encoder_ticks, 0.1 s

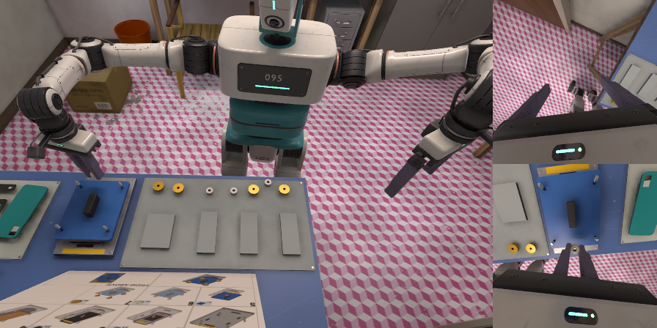R joints 105 81 -92 95 94 -103 24, 405 -484 103, 0 1 -100, -15 -99 -1, 20. L joints 146 62 -124 101 -63 102 -110, 399 354 217, 0 0 -100, 58 -81 0, 128. Torso joints 387. Base. Camera 797 -23 743, -60 -4 -80, -10 99 3
3239,2965,1006,3134,3119,880,2323,20,3710,2750,633,3203,1332,3206,800,128,387,0,0,2048

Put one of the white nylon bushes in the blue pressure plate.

3222,2955,1012,3030,3088,887,2224,17,3710,2750,632,3203,1332,3207,799,128,387,0,0,2048
